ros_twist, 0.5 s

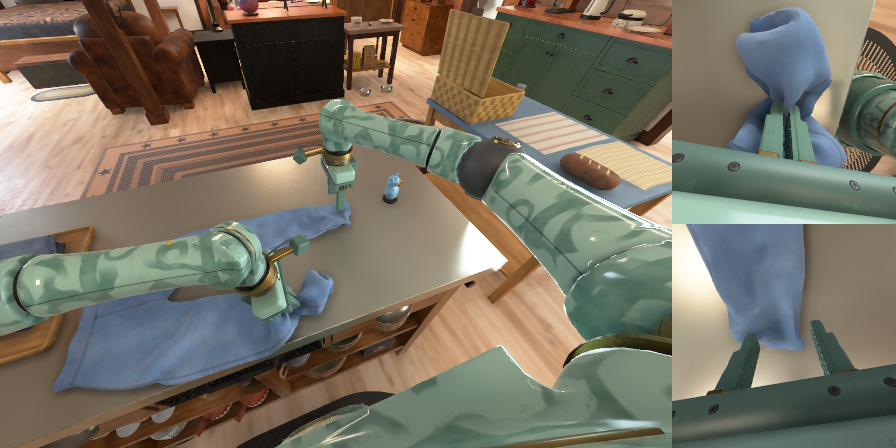R 579 -193 968, 1 2 -100, 100 -1 1, 55. L 355 -16 934, -1 -31 -95, -100 1 0, 5. Base. Head -20 49. Camera 128 -27 1409, 62 -23 -75, -34 -94 0

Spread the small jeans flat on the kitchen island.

right_twist: {linear: {x: -0.120, y: 0.006, z: 0.036}, angular: {x: 0.12, y: -0.01, z: 0.00}}
right_gripper: {position: 0.077}
left_twist: {linear: {x: 0.000, y: 0.000, z: 0.000}, angular: {x: 0.00, y: 0.00, z: 0.00}}
left_gripper: {position: 0.000}
cmd_vel: {linear: {x: 0.000, y: 0.000}, angular: {z: 0.000}}
head: {pan: 0.00, tilt: 0.00}
